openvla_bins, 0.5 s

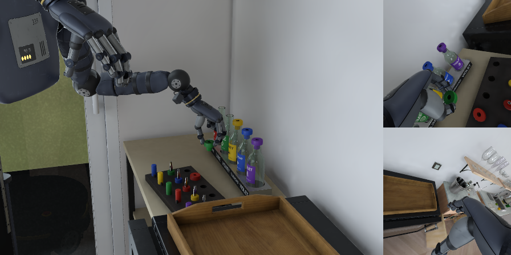R -168 -95 943, 0 93 36, 93 13 -33, 96, tips 15 -12 123, 21 106 124, 4 106 125, -13 107 122, -28 104 102. L 59 44 1727, 0 93 37, -98 -7 18, 26, tips 15 -25 124, 23 -65 125, 6 -66 125, -10 -42 56, -22 -42 51. Base. Camera 819, 0 -93 -36

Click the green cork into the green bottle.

128 128 128 128 128 128 255 128 128 128 128 128 128 128 128 128 128 128 128 128 128 128 156 63 187 128 128 128 30 128 128 128 128 128 128 128 128 128 128 127 127 128 128 128 128 128 128
